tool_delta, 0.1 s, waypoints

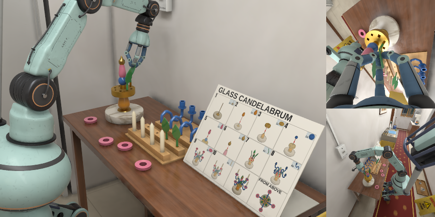R -136 427 1570, -28 95 -17, 92 21 -33, 1, tips 0 -9 145, 8 6 146, -6 -1 145. Base. Camera 669, 0 38 93, 100 1 0

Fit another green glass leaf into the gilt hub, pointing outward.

R502502509500501501503t500514492i484485487m518494488 B500500500
